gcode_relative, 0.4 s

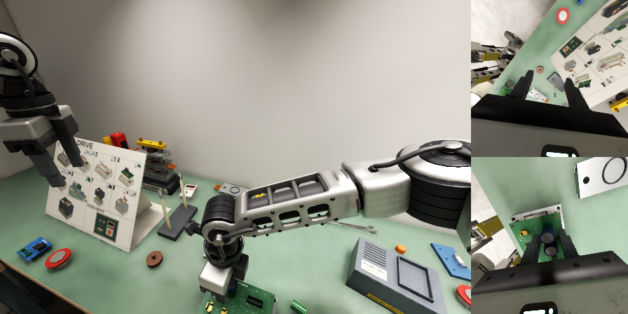R 328 78 80, 0 0 -100, 99 -16 0, 37. L 371 420 311, 0 0 -100, 92 38 0, 62. Base. Camera 129 17 524, 85 17 -50, 19 -98 0

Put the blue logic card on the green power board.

T1 G91 G1 X0.9 Y-2.2 Z23.6
T2 G91 G1 X-2.4 Y21.8 Z-20.6 A0.1 B0.1 C-3.1 S70.7
